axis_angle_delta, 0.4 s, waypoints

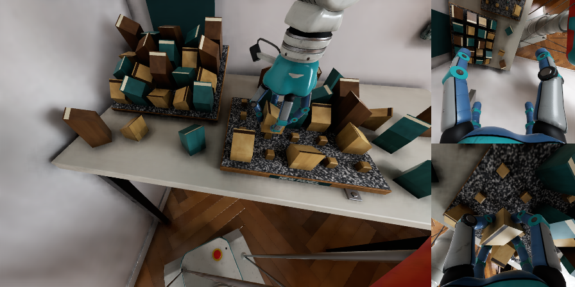R 325 -242 75, 1 0 -100, -54 -84 0, 38, tips 0 -25 122, 26 0 122, 0 26 122, -25 0 122. L 448 14 516, 0 0 -100, -89 -45 0, 126, tips 0 73 123, 73 0 123, 0 -73 123, -73 0 123. Base. Head -23 50. Camera 147 -30 282, 59 -25 -77, -39 -92 0

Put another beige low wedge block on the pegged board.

right position: 0.0 -0.1 -0.7; rotation: 0.50 -0.15 -0.85 0.3; gripper: 2.3; thumb: 0.0 2.0 -1.0; index: -2.9 0.0 -1.6; middle: 0.0 -2.9 -1.5; ring: 2.6 0.0 -1.3
left position: 0.0 0.1 0.0; rotation: -0.04 0.36 0.93 0.2
base: 0.0 0.0 0.0
head: 0.1 -0.1
